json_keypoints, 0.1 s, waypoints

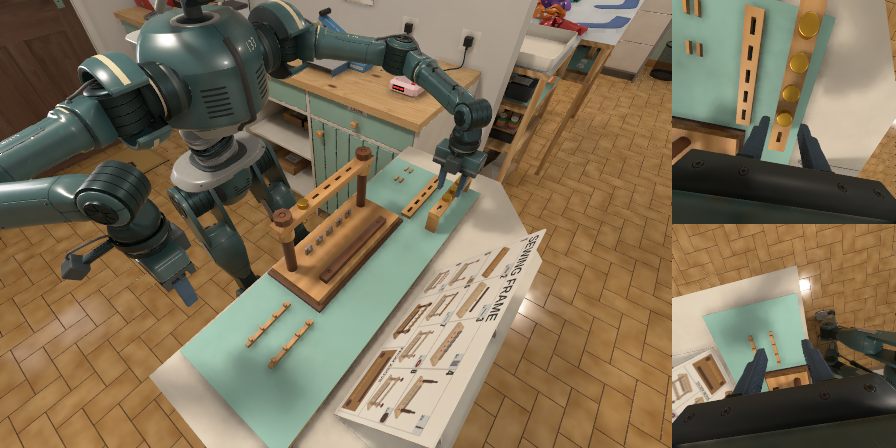R 373 -370 242, 0 0 -100, -100 0 0, 48. L 575 263 128, 0 0 -100, 100 -1 0, 40. Base. Camera 762 -433 712, -43 52 -74, 78 62 -2
{"right": {"points": [372.5, -370.0, 362.1, 406.8, -370.3, 242.2, 338.6, -370.1, 242.1]}, "left": {"points": [575.7, 263.5, 247.7, 605.1, 263.1, 127.6, 545.6, 263.5, 127.8]}, "base": [0.0, 0.0, 0.000]}

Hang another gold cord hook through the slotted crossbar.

{"right": {"points": [372.5, -369.8, 362.4, 406.8, -370.5, 242.5, 338.5, -369.7, 242.4]}, "left": {"points": [575.3, 262.7, 243.2, 605.4, 263.0, 123.2, 545.8, 263.5, 123.1]}, "base": [-0.3, -0.2, 0.000]}
